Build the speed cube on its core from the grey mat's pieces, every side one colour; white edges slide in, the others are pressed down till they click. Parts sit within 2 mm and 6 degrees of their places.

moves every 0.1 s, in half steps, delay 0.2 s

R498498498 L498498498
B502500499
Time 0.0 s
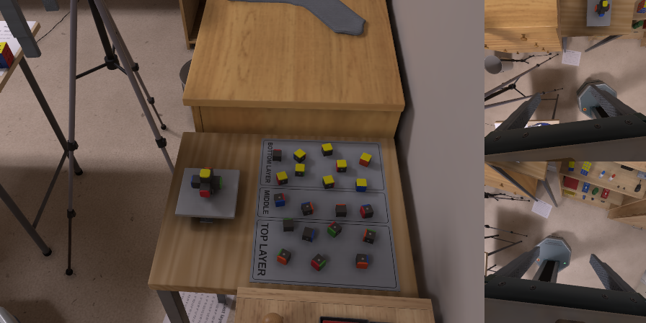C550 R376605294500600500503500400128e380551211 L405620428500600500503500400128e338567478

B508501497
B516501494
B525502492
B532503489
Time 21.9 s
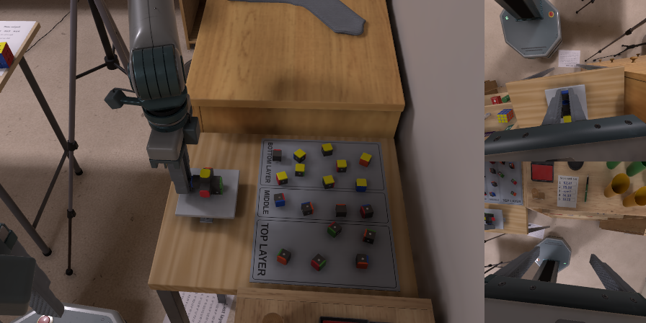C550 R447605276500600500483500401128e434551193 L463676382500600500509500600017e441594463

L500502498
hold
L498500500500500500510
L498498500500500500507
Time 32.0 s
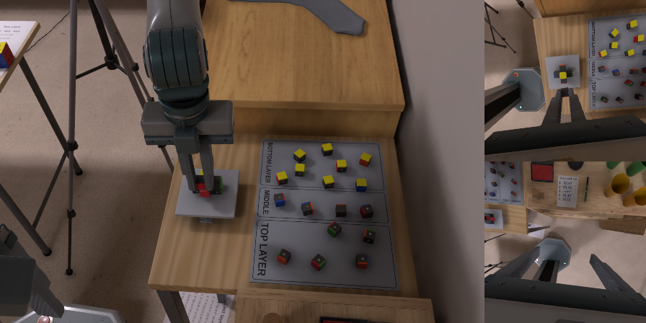C550 R447605276500600500483500401128e434551193 L474660370500600500600500495017e455587452

L498550498e500520496
L498574498
L498576498
L498564500
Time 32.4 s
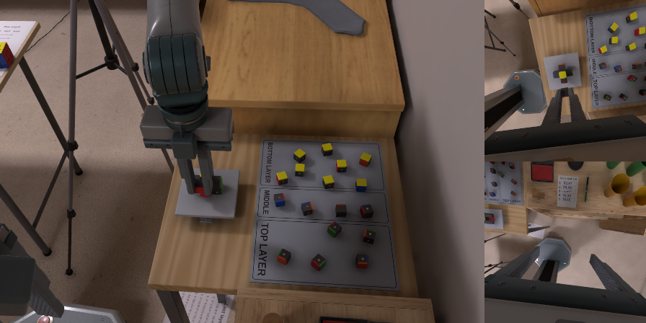C550 R447605276500600500483500401128e434551193 L473663369500600500600500491017e455588452

L498538500
hold
hold
hold
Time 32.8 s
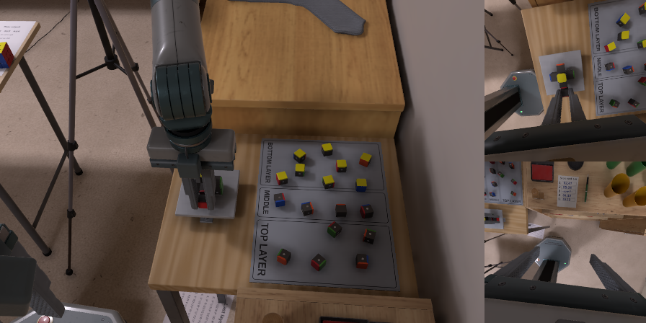C550 R447605276500600500483500401128e434551193 L473674369500600500600500491017e454594451

hold
L498506502
L498510502
L498514504
L498512504
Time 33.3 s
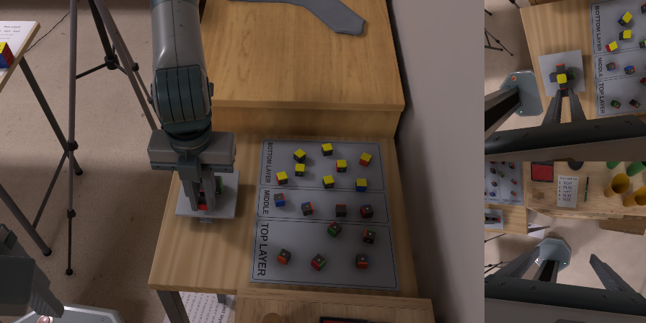C550 R447605276500600500483500401128e434551193 L473675369500600500600500491017e454594451

hold
hold
hold
L498500498500500500510
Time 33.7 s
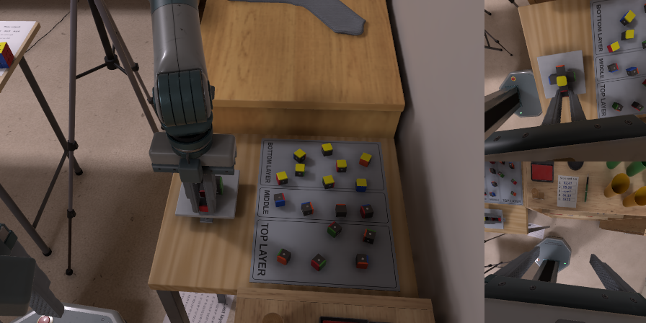C550 R447605276500600500483500401128e434551193 L473677370500600500600500491017e453595451

L498500498500500500507
hold
hold
hold
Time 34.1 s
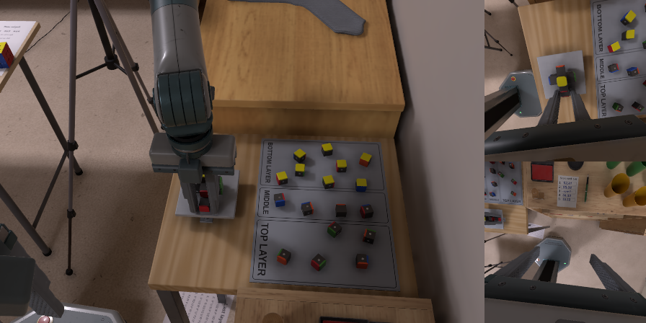C550 R447605276500600500483500401128e434551193 L473677370500600500600500491024e453595451

hold
L496498484
L495498472
L494498466
L494498470
L496498480
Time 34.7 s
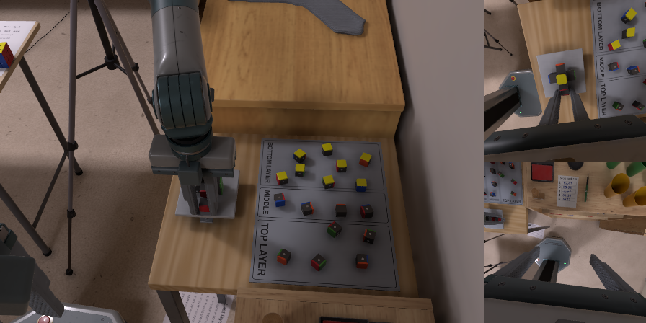C550 R447605276500600500483500401128e434551193 L473677368500600500600500491024e454595450

hold
hold
hold
L498498500500500500476
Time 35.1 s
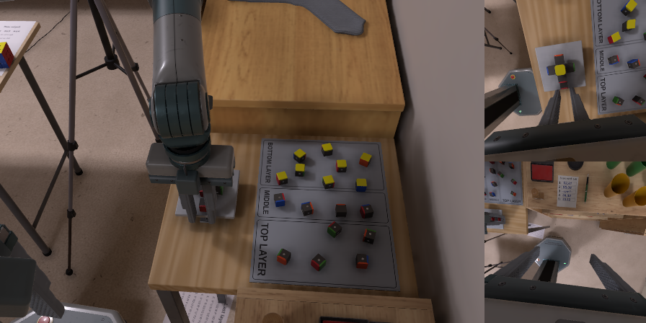C550 R447605276500600500483500401128e434551193 L473677365500600500600500491024e456596447

hold
hold
hold
hold
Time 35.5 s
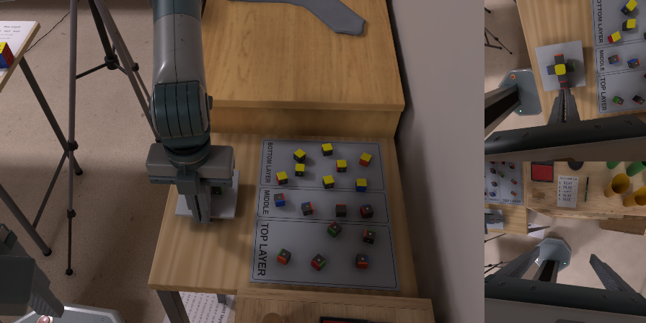C550 R447605276500600500483500401128e434551193 L473677365500600500600500491000e456596447

L499498506
L500498516
L501498522
L501498526
L501498526
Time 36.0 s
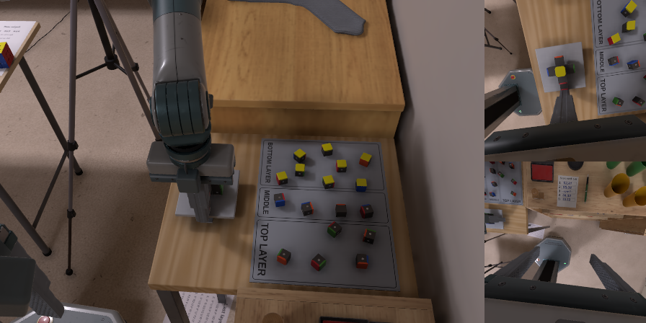C550 R447605276500600500483500401128e434551193 L473677366500600500600500491000e456596447

L501500524
L500500516
L499498510
L499498506
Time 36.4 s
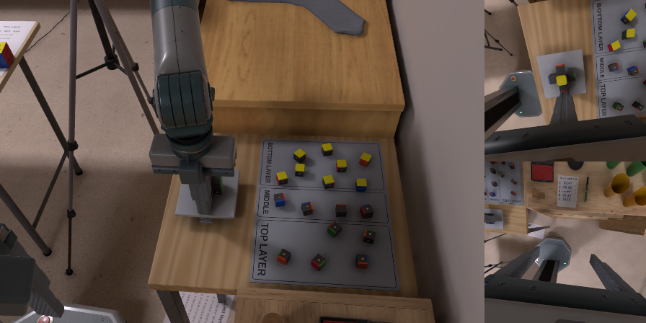C550 R447605276500600500483500401128e434551193 L473677370500600500600500491000e453595451

hold
hold
hold
hold
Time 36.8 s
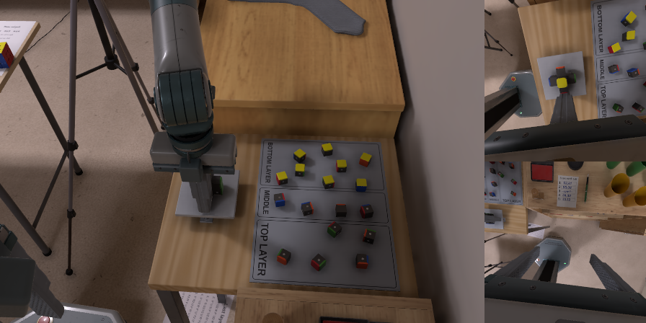C550 R447605276500600500483500401128e434551193 L474677371500600500600500491000e453595452

L498488498
L497476494
L503452494
L515434494e514464498
L542420495e519454494
L572416499500498500526
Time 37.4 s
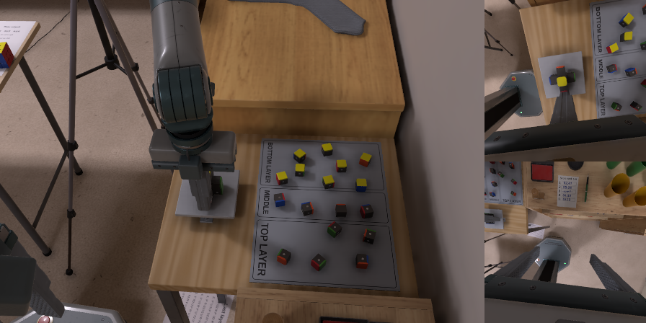C550 R447605276500600500483500401128e434551193 L474673370500600500600500491000e454593451

L607426501
L635446502500496500500
L653474501
L661500502
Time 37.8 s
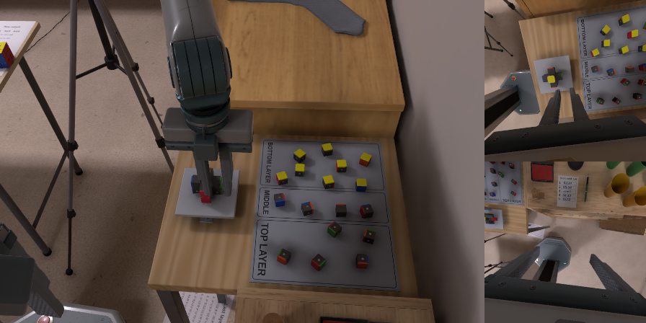C550 R447605276500600500483500401128e434551193 L486662370500600500600500492026e457586449

L664532504500496498500
L664558504500496498500e548522418
L654574503
L637580503
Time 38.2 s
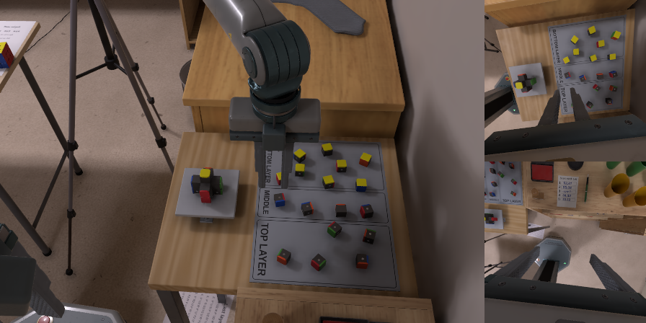C550 R447605276500600500483500401128e434551193 L511662371499600500600501494026e464587439

L605570503502498496500
L573552503
L541532503
hold
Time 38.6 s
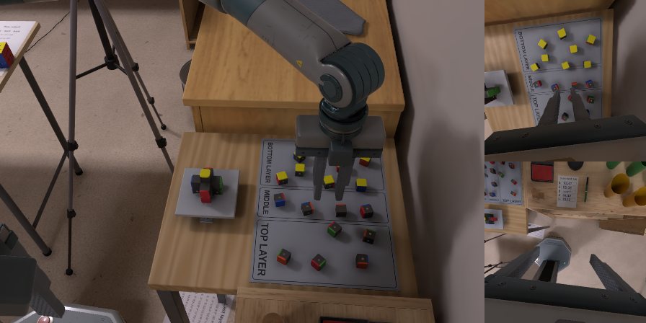C550 R447605276500600500483500401128e434551193 L531672371498600499600502495026e469590429

hold
hold
hold
hold
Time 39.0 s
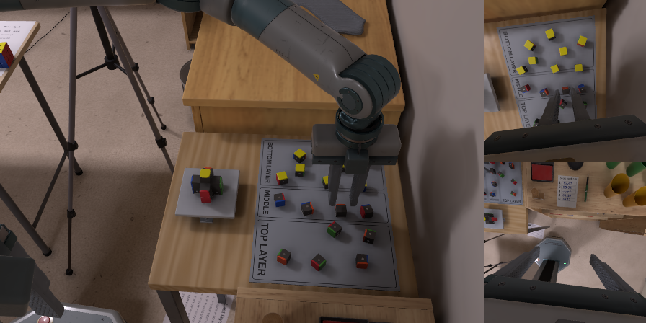C550 R447605276500600500483500401128e434551193 L536676372500600500600500495026e471592425

L498508498
L498520500
L498530500
L498534500
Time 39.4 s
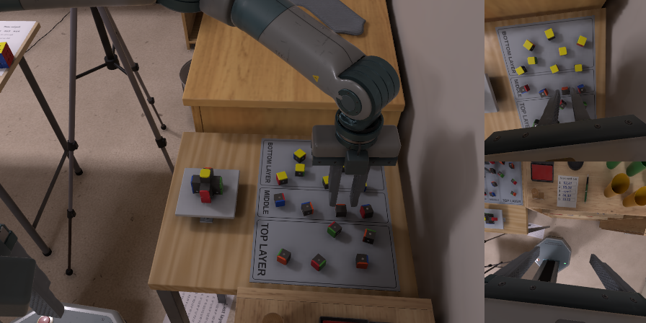C550 R447605276500600500483500401128e434551193 L536677371500600500600500495026e471592425

L498528498
L498522498
L498514498
hold
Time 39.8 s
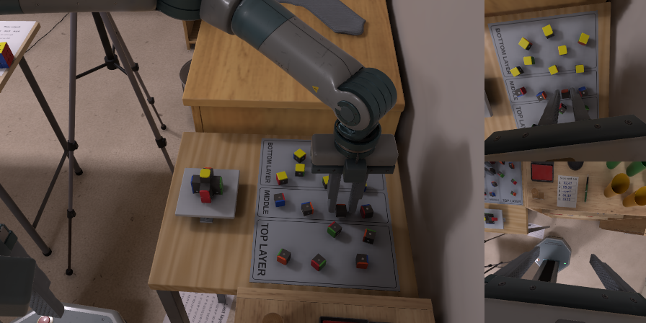C550 R447605276500600500483500401128e434551193 L536683371500600500600500496026e471595423

hold
hold
L498498500500498500486
hold
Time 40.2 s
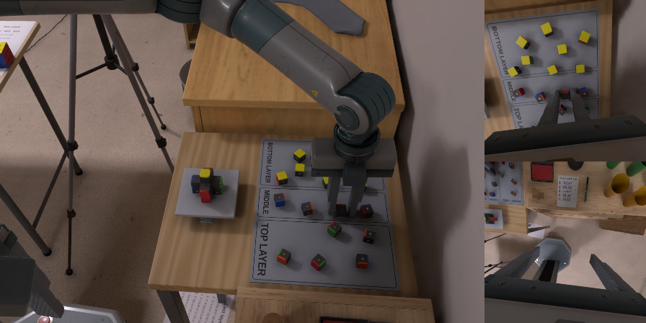C550 R447605276500600500483500401128e434551193 L536684371500600500600500495026e471596423

hold
L496498500500500500500
L496498500500500500492
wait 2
L486482504
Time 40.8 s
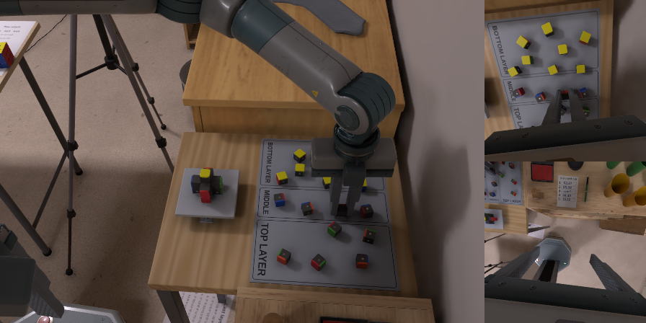C550 R447605276500600500483500401128e434551193 L536684372500600500600500496017e471596423

L473464507500502500500
L444432517
L417408526
L388400538500502500500
L369410546
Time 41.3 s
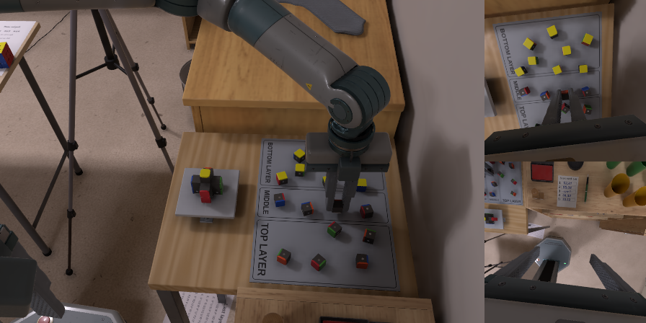C550 R447605276500600500483500401128e434551193 L531678373500600500600500496017e468592431

L355438550500504502500
L351464550
L349484551500504504500
L349494551500504504500e424484588
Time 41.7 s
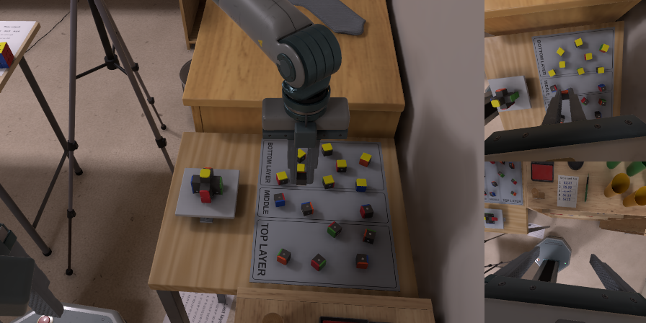C550 R446605276500600500483500401128e434551193 L515666379502600500600498495017e460587444

L355498548
L362500543500504502500
L386500536
L413500527
